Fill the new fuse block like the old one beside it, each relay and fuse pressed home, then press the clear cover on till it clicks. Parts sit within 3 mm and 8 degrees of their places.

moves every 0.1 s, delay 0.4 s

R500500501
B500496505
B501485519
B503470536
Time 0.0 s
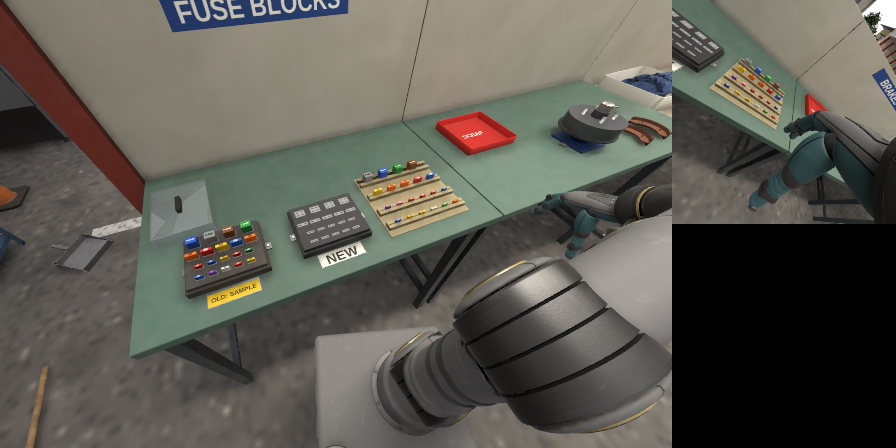C552 R602592320500600500491500600080t513490603i518589604m503590605e536544262

B505457551
B506450560
B506448564
B505450561
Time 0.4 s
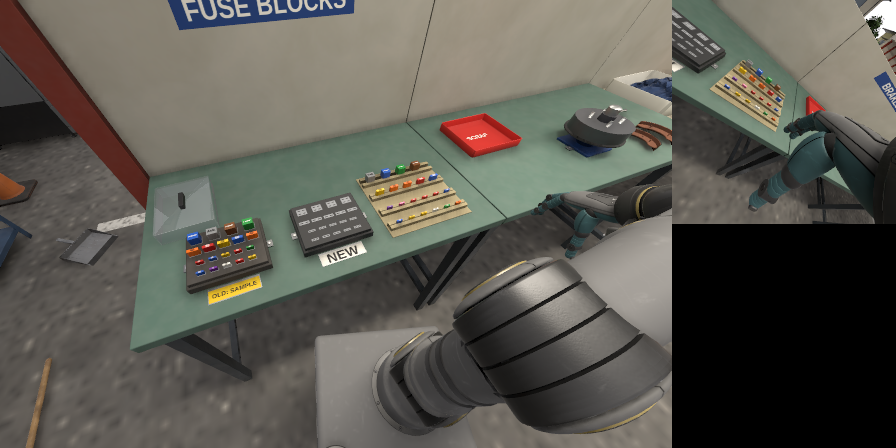C552 R603591321501600500490500600080t513490603i518589604m503590605e537544262

B505457552
B503469538
B502484520
hold
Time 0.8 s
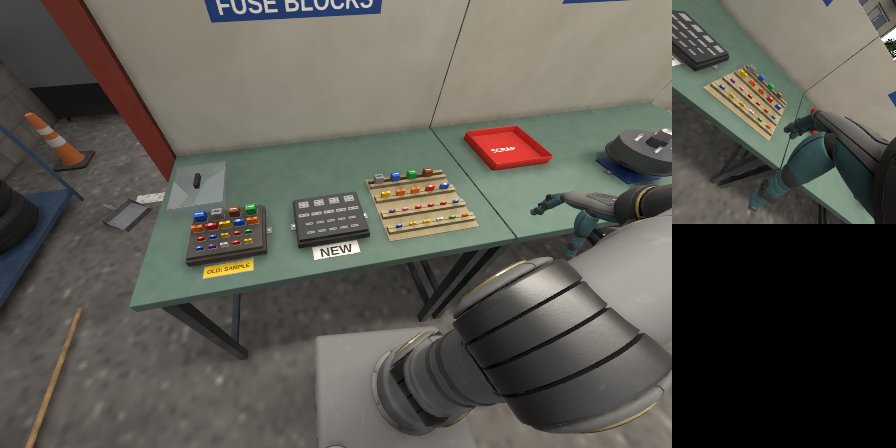C552 R603589321500600500489500599080t513490603i518589604m503590605e536541261

hold
hold
hold
hold
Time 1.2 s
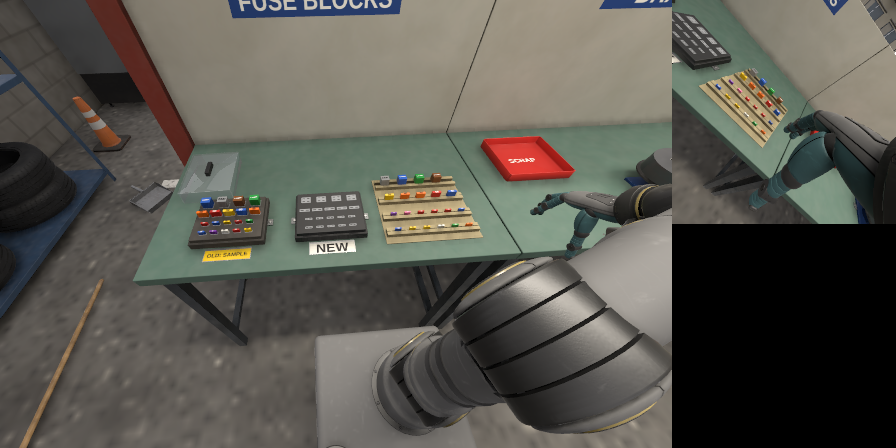C551 R600592322500600500491500600080t513490603i518589604m503590605e535544263

hold
hold
hold
Ri501500500
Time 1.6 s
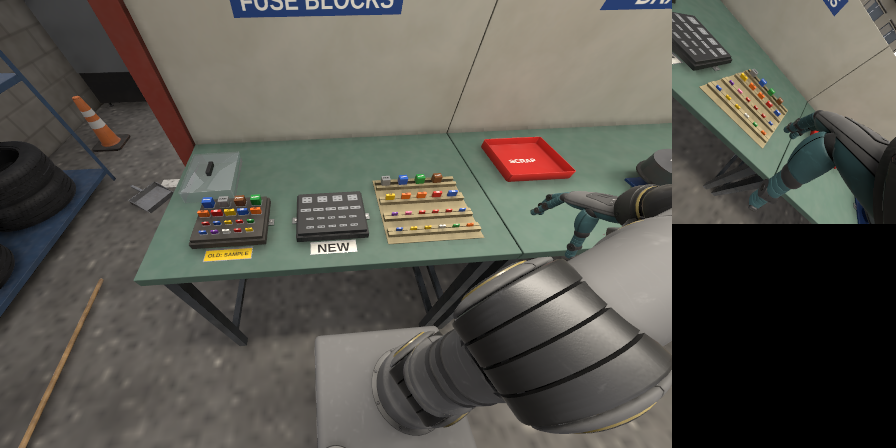C551 R604589317500600500492500600080t513490603i518589604m504590605e538542259

Rm501500500
Ri502500500m502500500
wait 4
R499500502i500499500
R494500506t500506501i500491501m500494500
R487500511t500511501i500486501m500488500
R477500519501500500500t500511501i500486501m500488500
R468499526502500500500t500512500i500488500m500488500
R458500533t500512500i500489500m500488500
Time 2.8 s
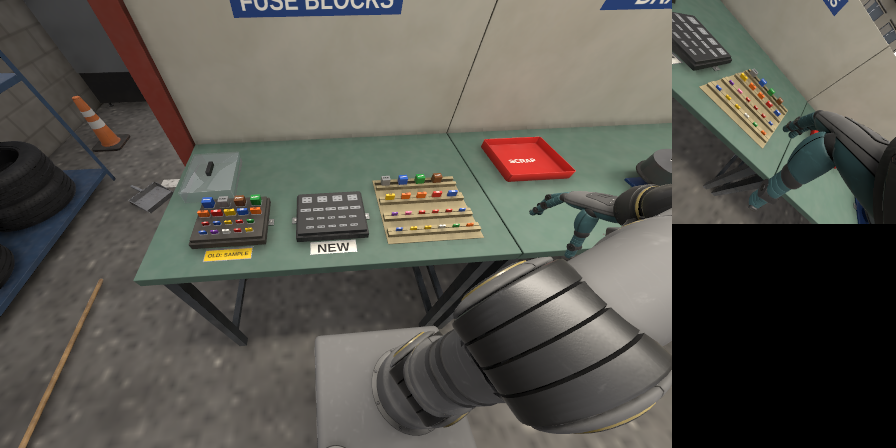C551 R601592322500600500491500600080t513491604i520586605m505589605e536544263

R452500537502500500500t500512500i500489500m500488500
R449500540503500500500t500512500i500489500m500488500
R448500541503500501500t500511500i500488500m500488500
R448501542503500501500t500510500i500494500m500488500
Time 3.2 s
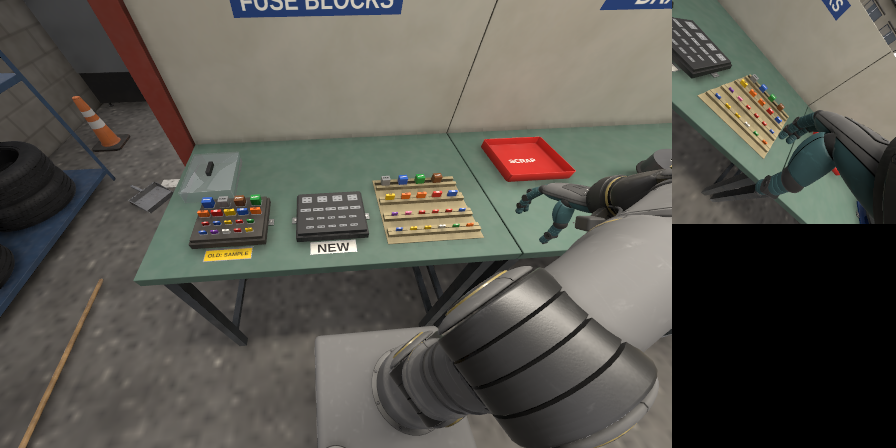C551 R593592328500600501491499600057t513503605i520571606m505575605e533545261

R448504541t500510500i500494500m500495500
R449508541503500500500t500503500i500496500m500494500
R450514540503500500500t500504500
R454524537503500501500t500504499i500497499m500497499
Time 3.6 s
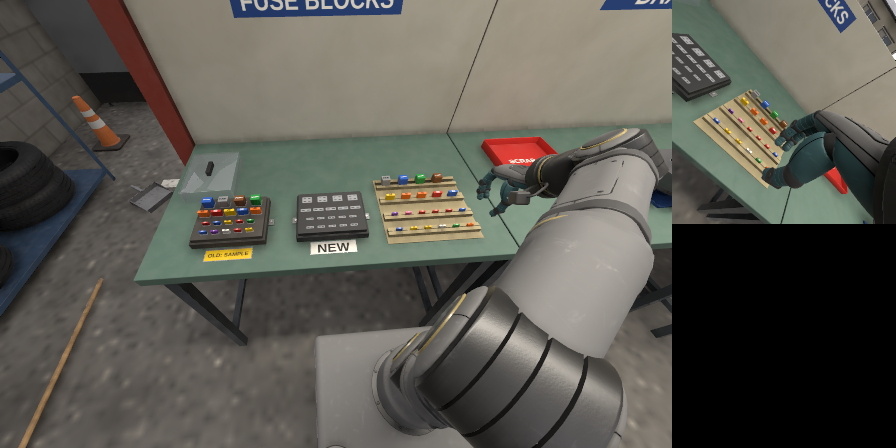C551 R579589337500600504492496600029t513517605i520558606m505560605e530543253

R458533533503500501500t501516495i499492497m500492497
R468540525503500501500t500502499i500499499m500499499
R478542517t501509498i499496499m500495499
R488538510502500500500t499494502i501504501m500503501
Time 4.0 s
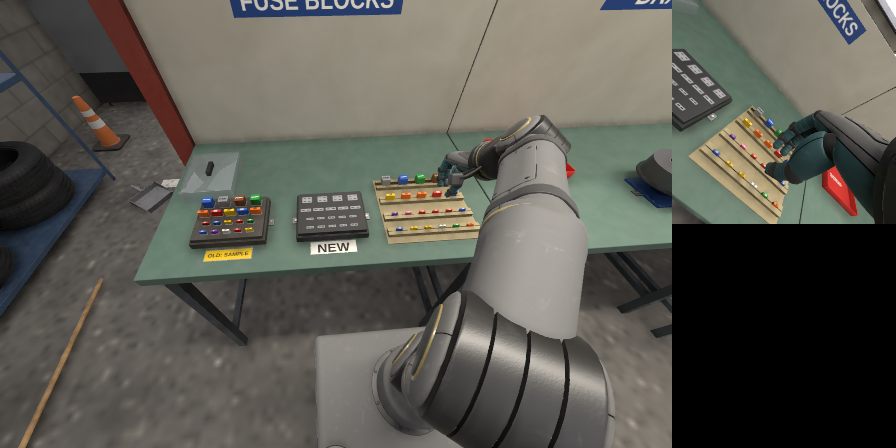C551 R559594352500600507492493599016t513524605i520553606m505553605e529543254

R495530505i501503501m500503501
R498518502
R500509501t500497501i500502501
hold
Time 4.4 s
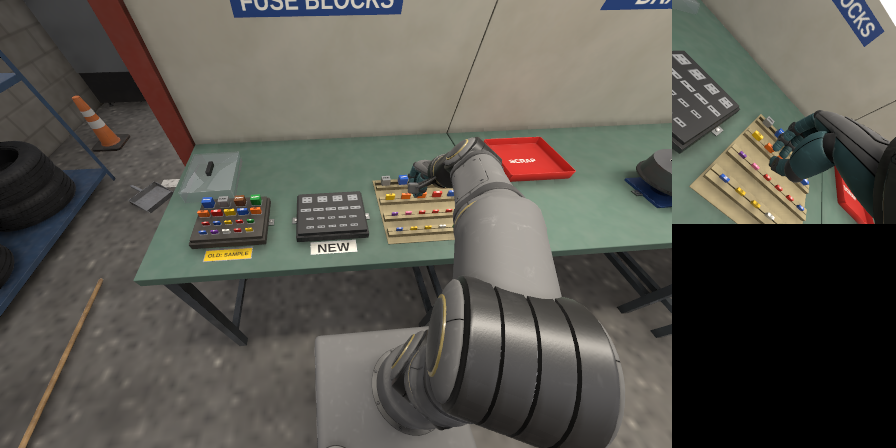C551 R550607359499600509492491599004t513532603i519549604m505549604e532542257

hold
hold
hold
hold
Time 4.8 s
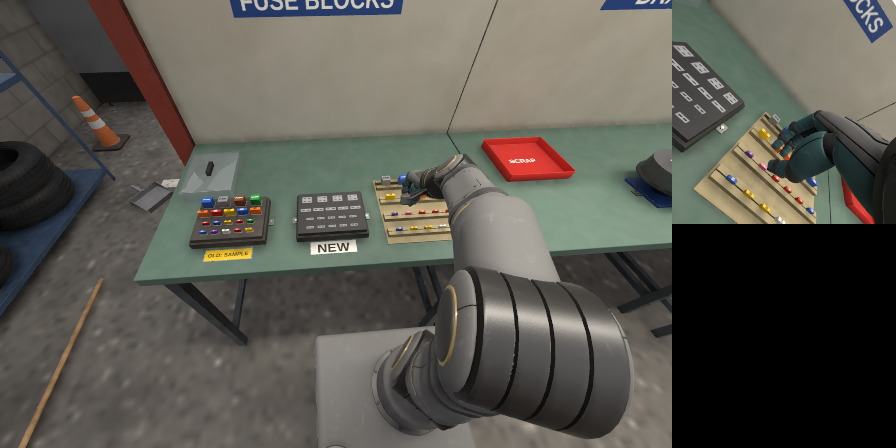C551 R550612359499599510492490599013t512526604i520553605m505553605e533542258

hold
R501499501
hold
hold
R500500501
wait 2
R501502501e497502501
R501507501e497508501
R501515501e497516501
R500524500e499523500
R500531500e501526501
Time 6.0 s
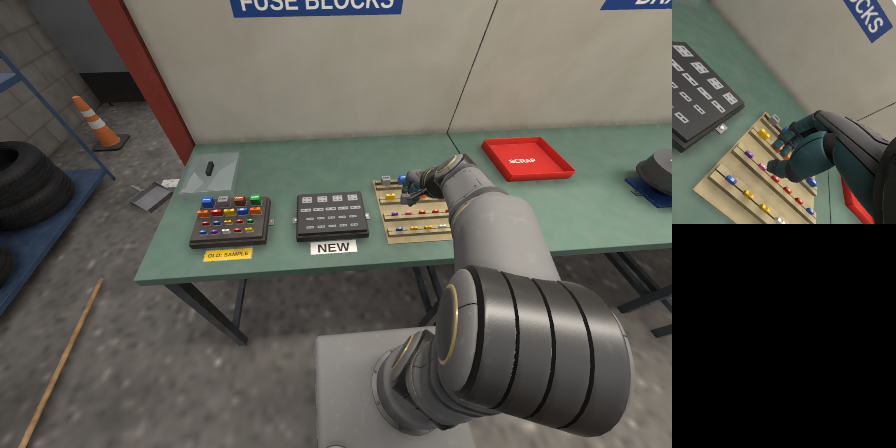C551 R550612359499599510492490599014t513526605i520553606m505553605e533542258

R500532500e502527501
R500530501e501527501
R501528501e500527500
R501527501e500527500
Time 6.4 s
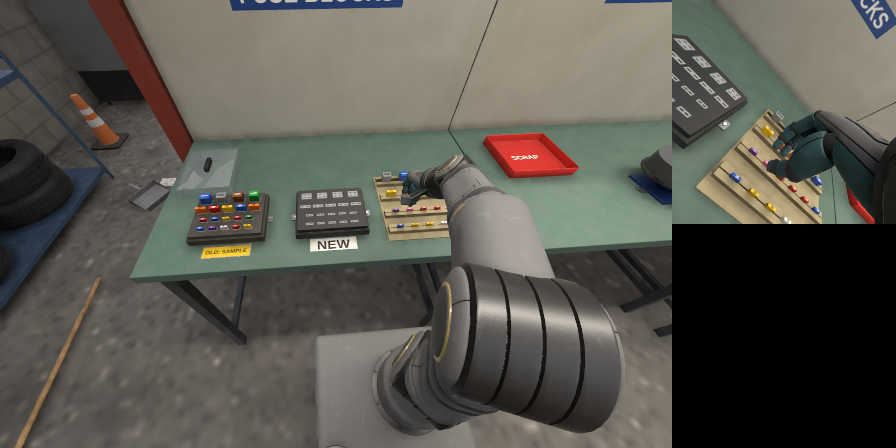C552 R546619362499599510492490599014t513526605i520553606m505553605e529548261

R501527501e500527500
R500527500e500527500
R500524500e499527499
R500517500e498524498
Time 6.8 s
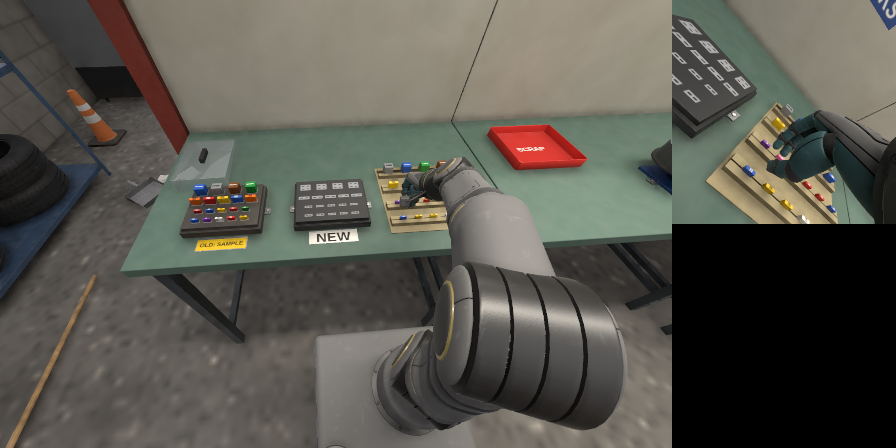C552 R545616357499599510492490599014t513526605i520553606m505553605e528544257

Re498515498
hold
hold
hold
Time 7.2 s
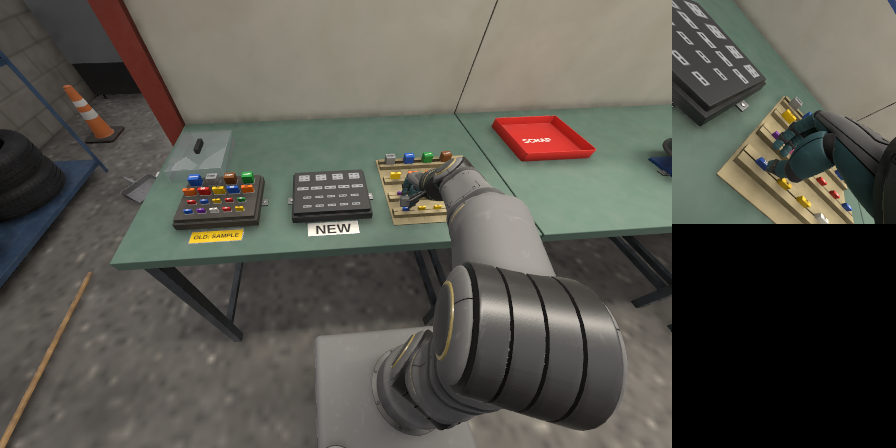C551 R545615363499599510493490599014t513526605i520553606m505553605e528543263

R501504500
R501507500
R500510500
R500511500
hold
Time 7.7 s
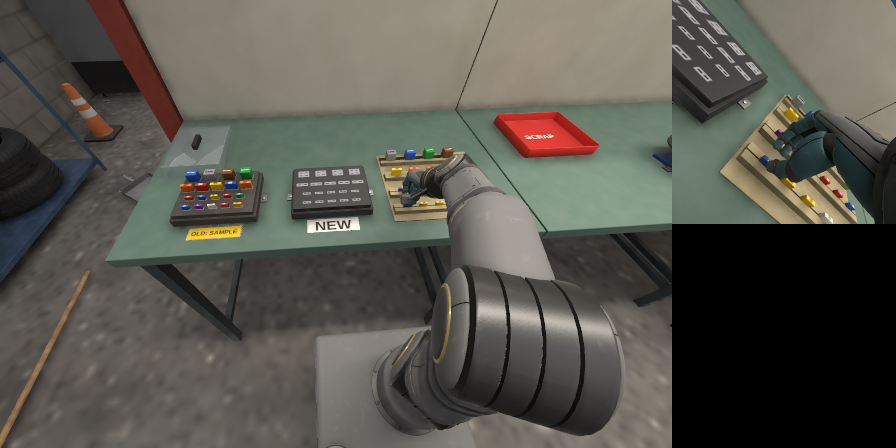C552 R546616362499599510493490599014t513526605i520553606m505553605e528547261

hold
hold
hold
Rt500503500i500497500m500498501
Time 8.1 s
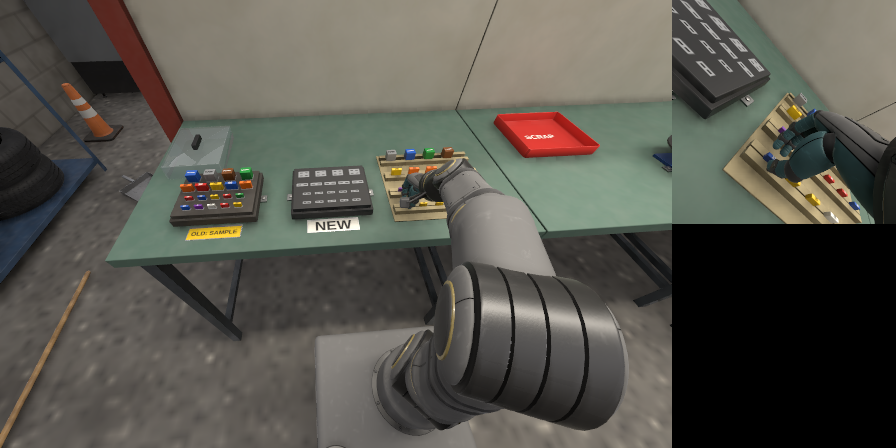C552 R546619362499599510493490599014t513526605i520553606m505553605e529547262

Rt500506500i500494500m500496501
Rm500495500
Rt500505500i500494500m500494500
Rt500505500i500494500m500494500
Rt500500499i500494500m500494500
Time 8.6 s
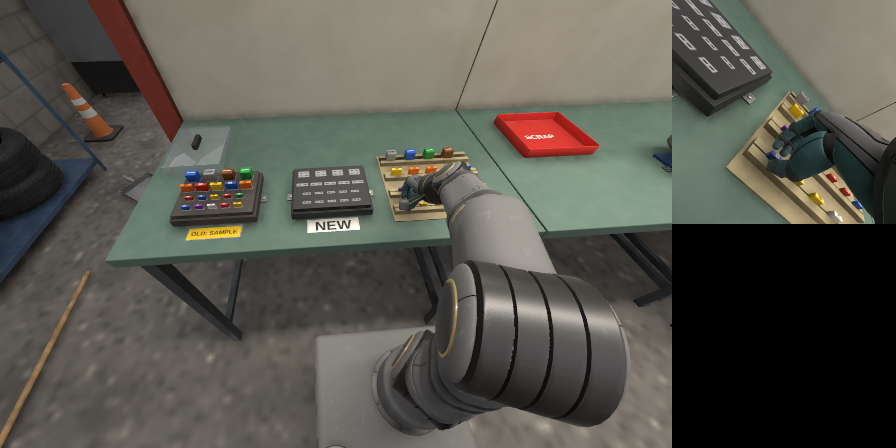C552 R546620362499599510493490599012t513527605i520552606m505552605e529547262

Rt501505498i499497498m500499498
Rt501510496i499496497m500498497
Rt502516495i498496498m500497497
Ri499495498
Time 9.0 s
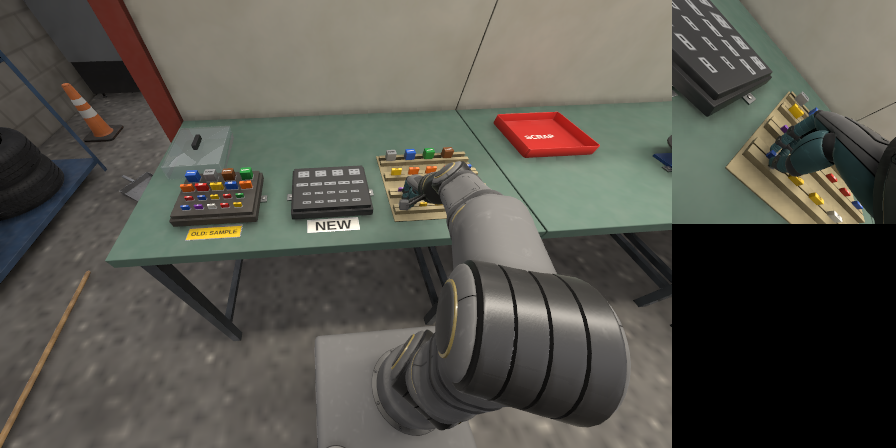C552 R546620362499599510493490599002t512530605i521545606m505546606e529547262

Rt502513496m499495498
R500495501i498493497
R500488501i498493497
R496477501
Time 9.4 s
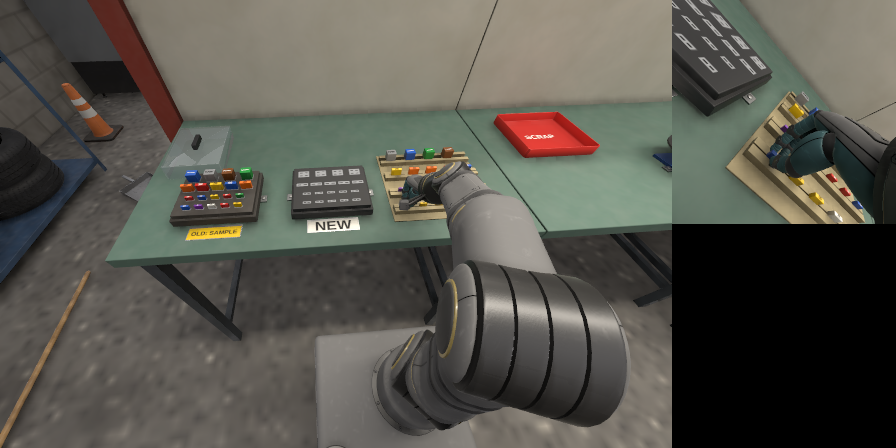C552 R546620362499599510493490599001t513532604i520546606m506546605e529547262

R489469500
R472467500
R455471499
R440481499e476507484
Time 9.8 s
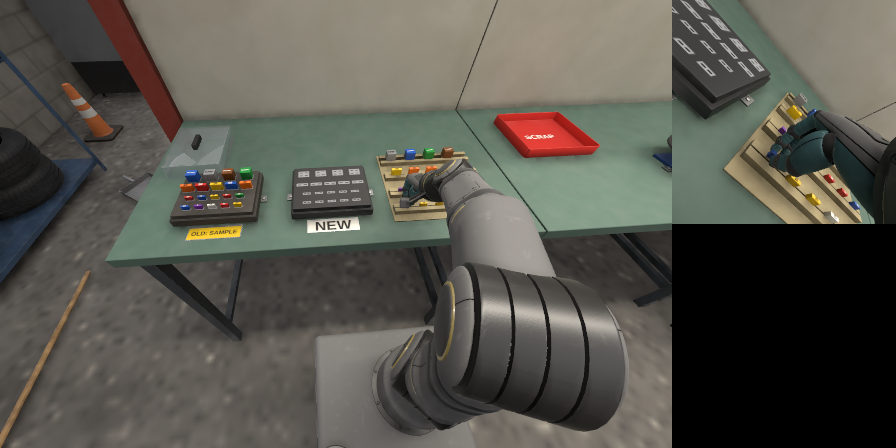C552 R546617362499599510493490599001t513533604i520546605m505546605e528547261

R434490499e476508487
R431497499e477508490
R431499499e478508493
R430501499e478508495
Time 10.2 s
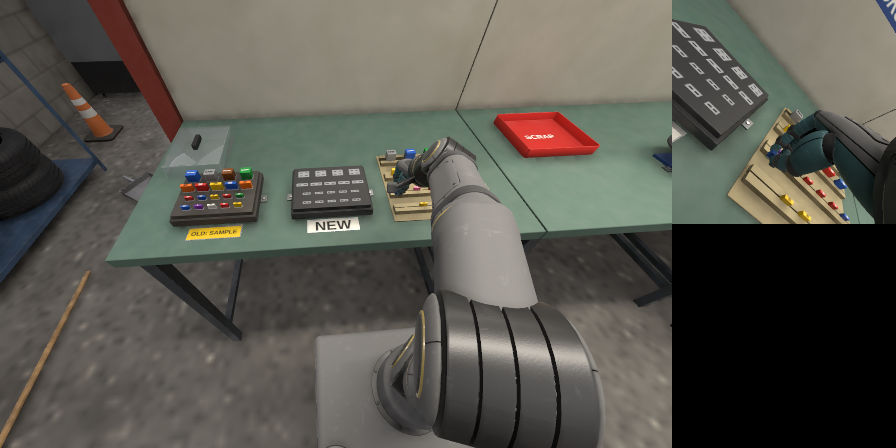C552 R536607362500599510493490599001t513533604i520546605m505546605e524548257

R430501499e476509498
R432501499e475510500
R435502500e474512501
R445506500
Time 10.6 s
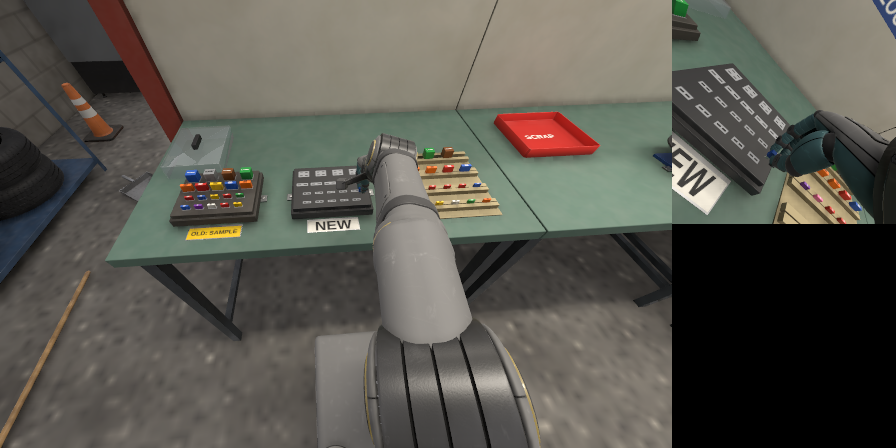C552 R510606361500599510493490599001t513533604i520546605m505546605e514551253

R458511500
R475514500
R489513500
R497509500
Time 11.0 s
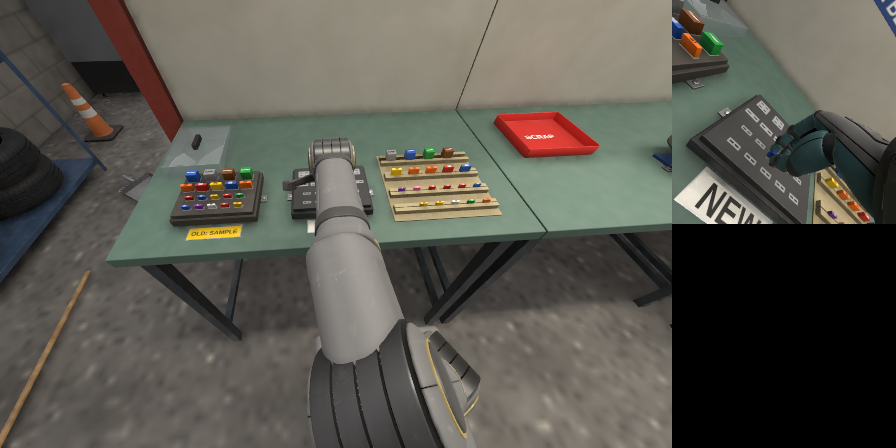C552 R490606361500599510493490599001t513533604i520546605m505546605e507554253

hold
R501502501
Rt501512496
R501500501
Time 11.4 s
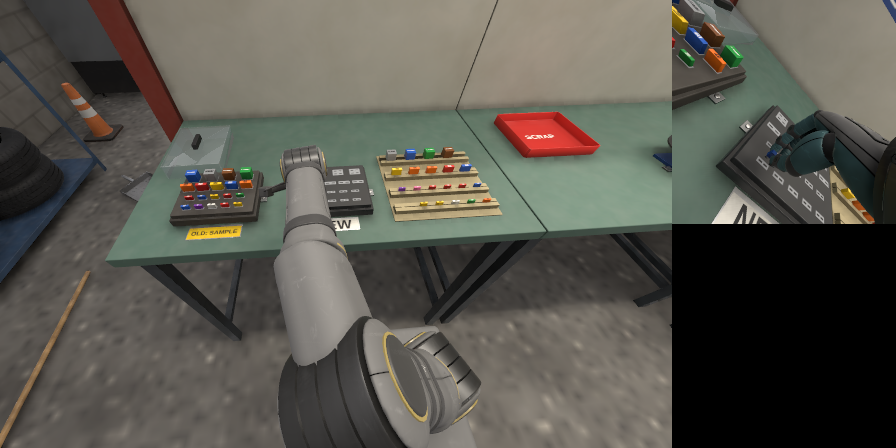C552 R481611361500599510493490599001t513533604i520546605m505546605e502557254

hold
R501500500501502500500t501515494i498492497m500493497
R501501500501506499500t502516494
R500503499501507499500
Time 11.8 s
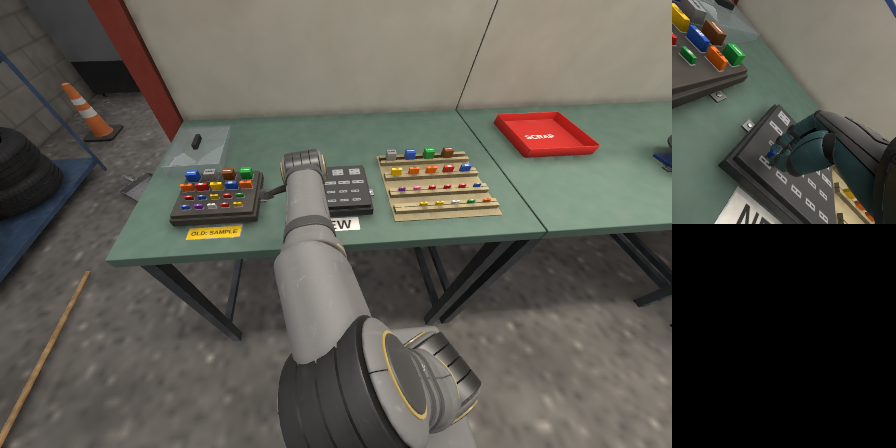C552 R481611361499599510492490599001t513533605i520546605m505546605e502557255

R500506500500506499500
R500508500
R501508500
R502506500
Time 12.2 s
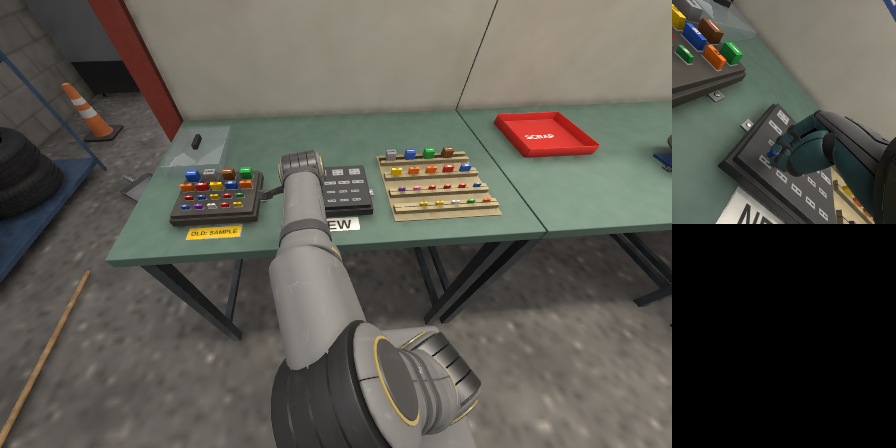C552 R481612361501599511497489599000t512533604i520546605m506547605e500558253

R502505500
hold
hold
R501508500t503519491i498490496m499490495
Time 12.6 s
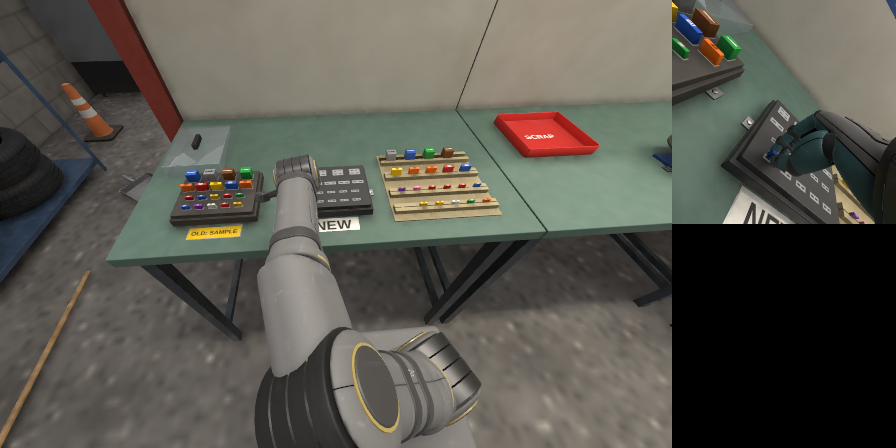C552 R481613361501599511500489599000t512533604i520546605m506547605e498560253

R501511500t505531482i496483492m498484491
R502514499t507538474i495479488m498480487
R502516499
R501516499t507537474
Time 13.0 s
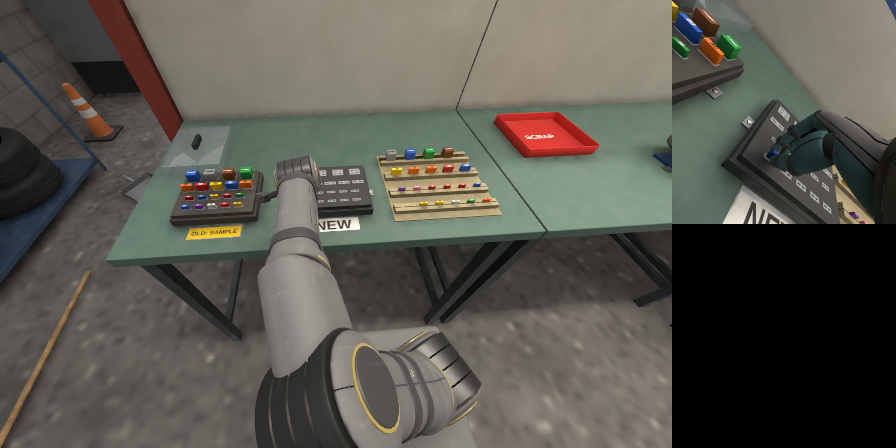C552 R481614361501599512500488599000t512533604i520546605m506547605e498560253

hold
hold
R502512500
hold
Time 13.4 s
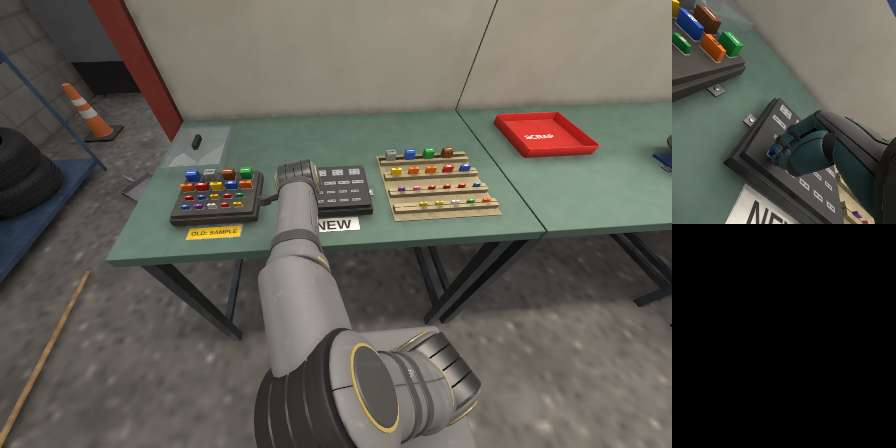C552 R481615361501599512500488599000t512535603i520546605m505547605e498560253

hold
R502506500t503520490i497488495m500489494
R502501500t499500500i500499500m500499500
R502500500t500499500i500501500m500501500
R501499500t500499500i500501500m499501500
R501494500t500499500i500502500m499501500
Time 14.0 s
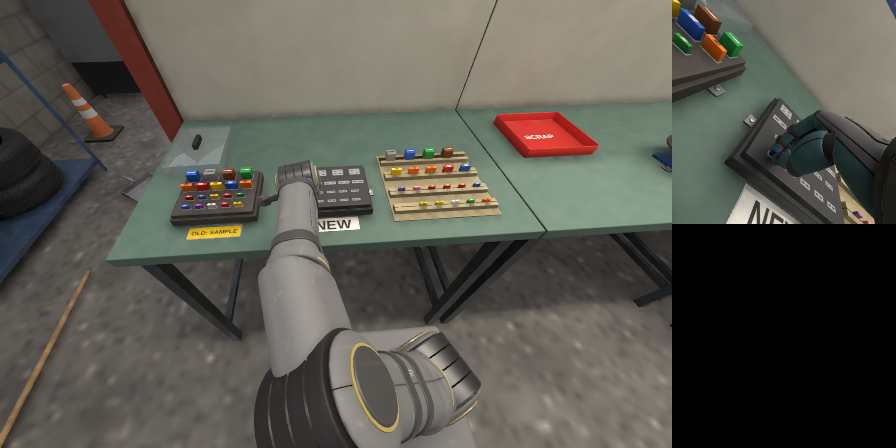C551 R481615361501599512500488599000t512536603i520546605m505548605e498560254

R503488501t500498500i500502500m499502500
R510480503t500494500i500505499m500504499
R521476506500499500500t501493500i500503499
R539479511500498501500t501494501m501501500
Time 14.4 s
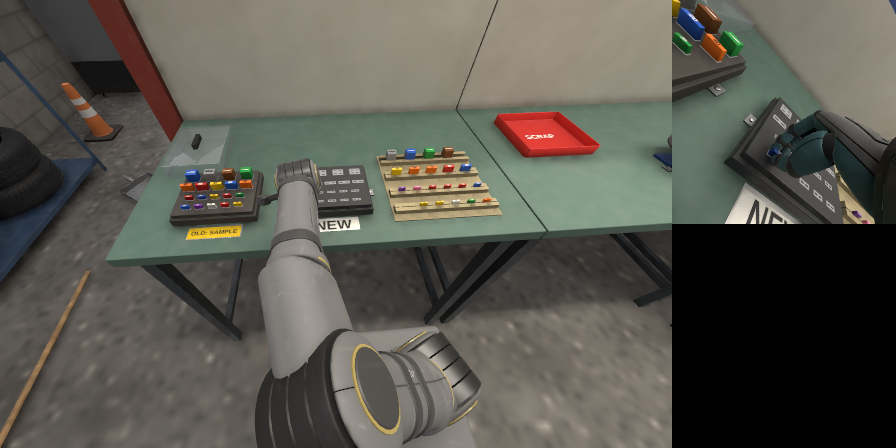C552 R481615360501599511500489599003t512534603i520549606m505550606e498560253

R555486515
R566494518500498501500e532480515
R570498519500498500500e534482518
R571500519500498500500e536484520
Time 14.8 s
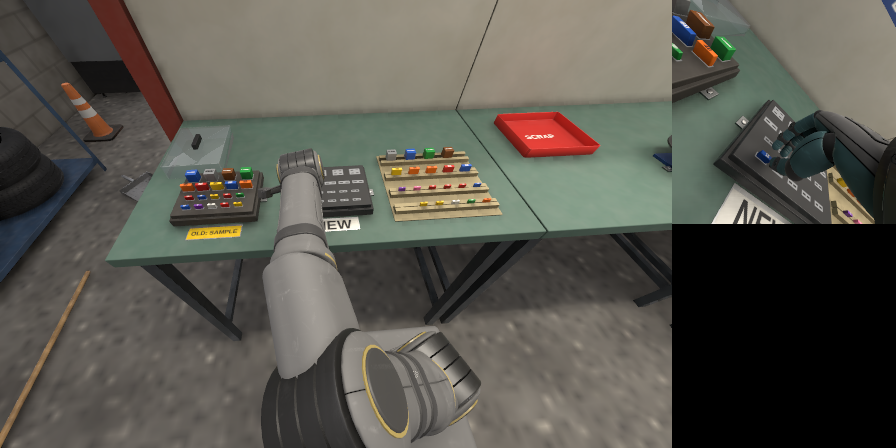C552 R485608361501599511499489599012t512528604i520552605m505554605e502557254

R571501519500498500500e538486522
R571501519500498500500e539489523
R570502519500498500500e540491524
R568510518500498500500e542494525
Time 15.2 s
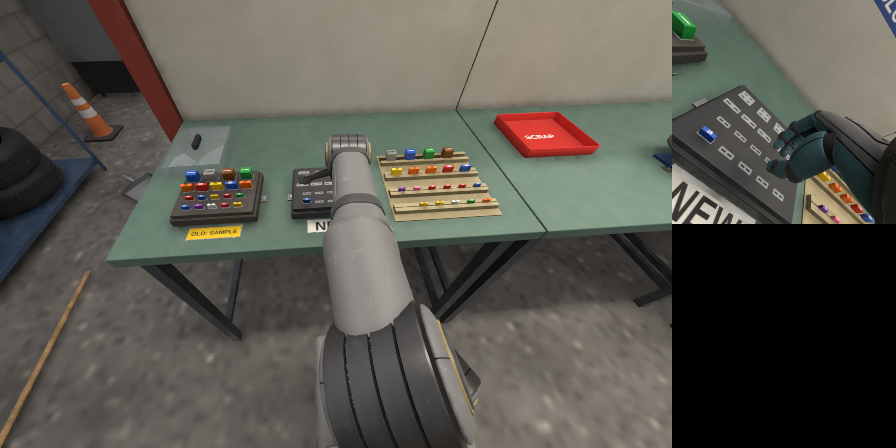C552 R506606367500599511497489599014t513526604i520553605m506553605e514550259

R562519517
R546528512500498500500
R529532508
R514529504
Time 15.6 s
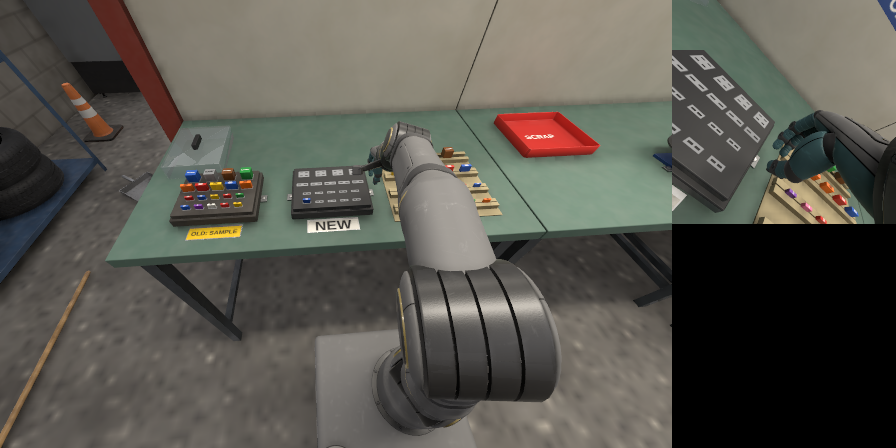C552 R527606372499599511495489599014t513526604i520553605m506553605e524547265

R505523502
R501513500
R500506500
R500502500
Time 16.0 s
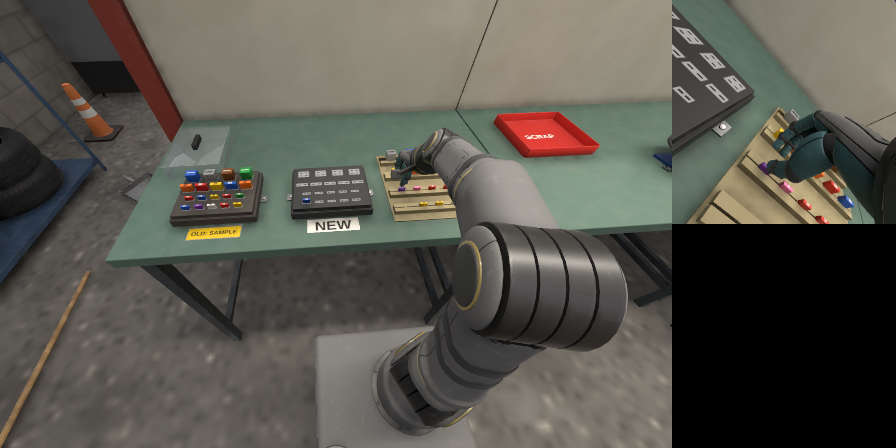C552 R544615375499599511493489599014t513526604i520553605m506553605e537547271

hold
hold
hold
Rt500505500i500496500m500495500
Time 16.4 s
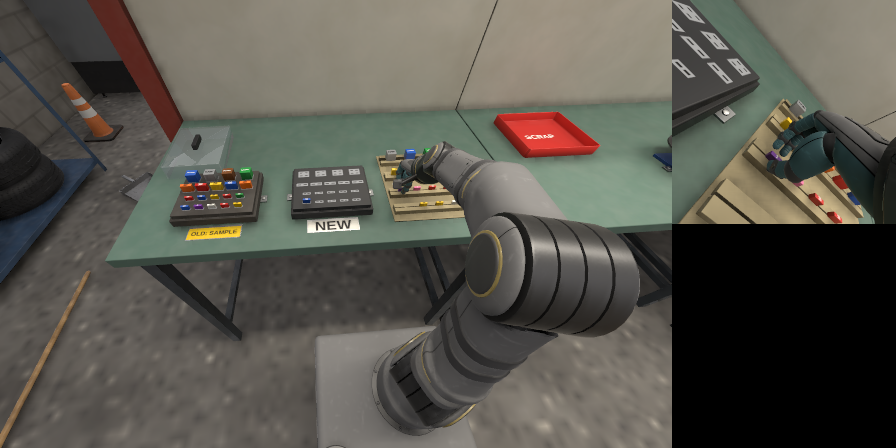C552 R545620377499599511492489599014t513526604i520553605m506553605e540547274

hold
Rt500505500i500496500m500494500
Rt500505500i500495500m500494500
Rt500505500m500494500
Rt500499500i500495500m500499499
Rt500503499i499499500m500498499
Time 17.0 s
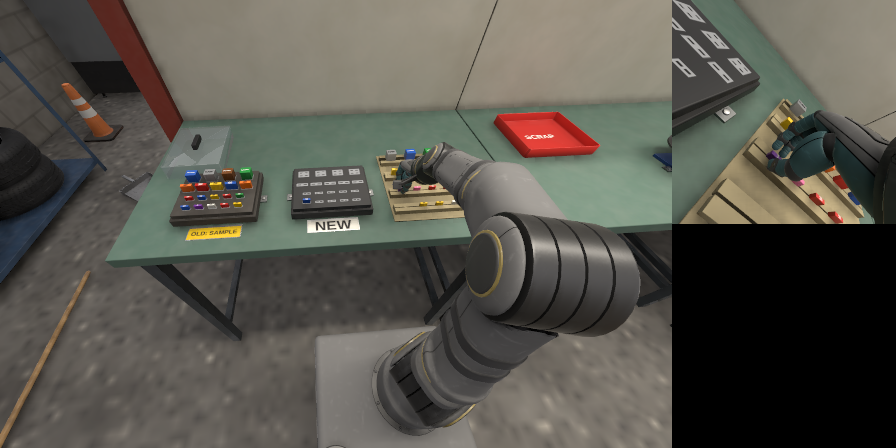C552 R545620377499599511492489599008t513529605i520550605m506549606e540547274

Rt501508497i499498499m499496498
Rt501514495i499497498m499494497
Rt501515495i499495498m499493497
R500497501
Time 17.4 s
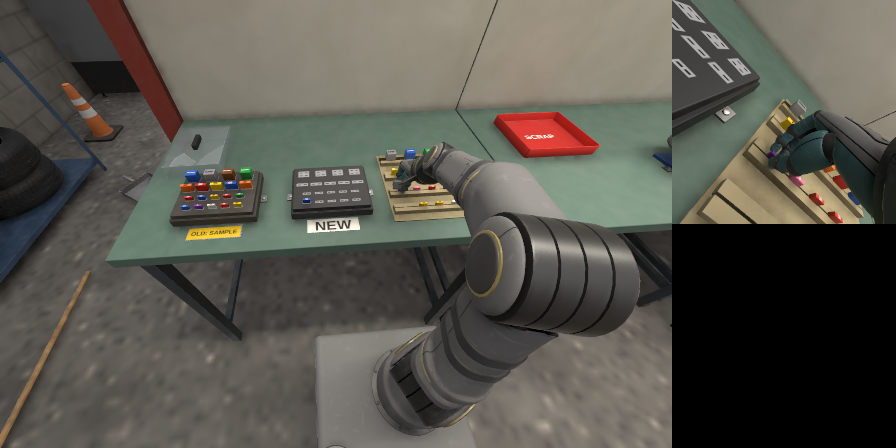C552 R545620377499599511492489599003t513530605i521546606m506545606e540547274

R500491501
R499483500t501513496
R496474499
R485469496
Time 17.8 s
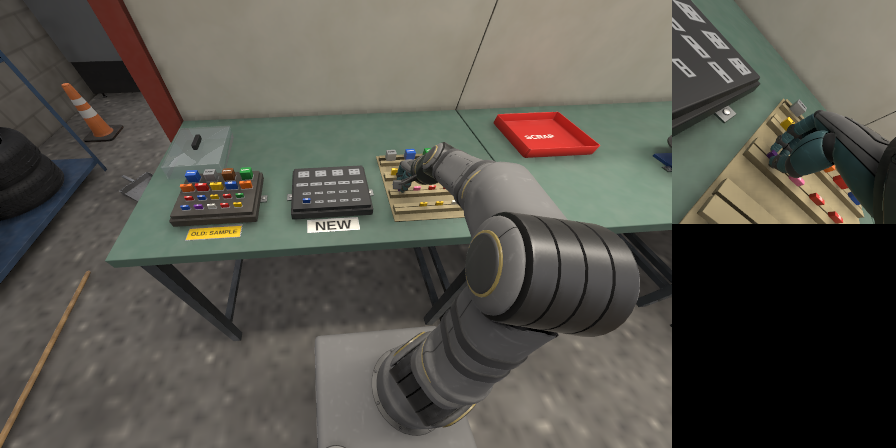C552 R545620377499599511492489599001t513532604i520546605m505545606e540547274

R469469492
R454475488
R445485485e463503479
R441493484e463505479
